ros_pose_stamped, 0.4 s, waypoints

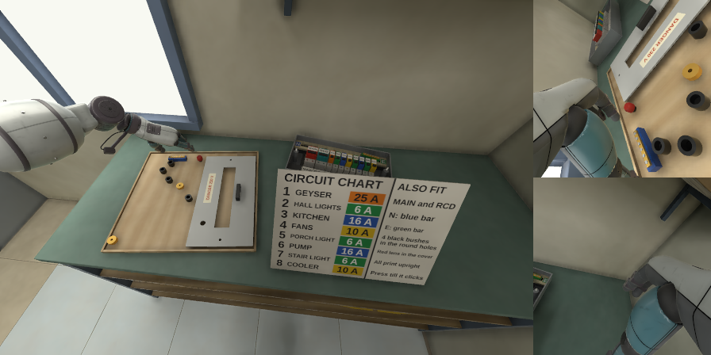R 470 -547 409, 0 0 -100, 87 -49 0, 119, tips 21 -14 152, 30 130 154, 6 130 155. L 762 386 64, 41 2 -91, -8 100 -1, 65, tips 21 0 153, 21 -116 154, 8 -54 93. Base. Head 3 52. Camera 197 4 624, 62 3 -79, 5 -100 0
right_pose: {position: {x: 0.4702, y: -0.5474, z: 0.4092}, orientation: {x: -0.864, y: -0.503, z: 0.000, w: 0.000}}
right_gripper: {position: 0.1190}
right_thumb: {thumb_x: 0.0213, thumb_y: -0.0136, thumb_z: 0.1519}
right_index: {index_x: 0.0299, index_y: 0.1296, index_z: 0.1536}
right_middle: {middle_x: 0.0058, middle_y: 0.1303, middle_z: 0.1545}
left_pose: {position: {x: 0.7619, y: 0.3863, z: 0.0636}, orientation: {x: -0.041, y: 0.977, z: 0.003, w: 0.209}}
left_gripper: {position: 0.0648}
left_thumb: {thumb_x: 0.0212, thumb_y: 0.0001, thumb_z: 0.1533}
left_index: {index_x: 0.0212, index_y: -0.1157, index_z: 0.1544}
left_middle: {middle_x: 0.0083, middle_y: -0.0544, middle_z: 0.0929}
base: {forward: 0.0000, left: 0.0000, turn_left: 0.000}
head: {pan: 0.051, tilt: 0.903}

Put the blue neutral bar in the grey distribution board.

right_pose: {position: {x: 0.4701, y: -0.5473, z: 0.4093}, orientation: {x: -0.864, y: -0.503, z: 0.000, w: -0.001}}
right_thumb: {thumb_x: 0.0212, thumb_y: -0.0135, thumb_z: 0.1519}
right_index: {index_x: 0.0300, index_y: 0.1295, index_z: 0.1536}
left_pose: {position: {x: 0.7527, y: 0.3943, z: 0.0608}, orientation: {x: -0.044, y: 0.977, z: 0.001, w: 0.208}}
left_gripper: {position: 0.0652}
left_thumb: {thumb_x: 0.0212, thumb_y: 0.0007, thumb_z: 0.1533}
left_index: {index_x: 0.0213, index_y: -0.1161, index_z: 0.1544}
left_middle: {middle_x: 0.0087, middle_y: -0.0540, middle_z: 0.0926}
base: {forward: 0.0000, left: 0.0001, turn_left: 0.000}
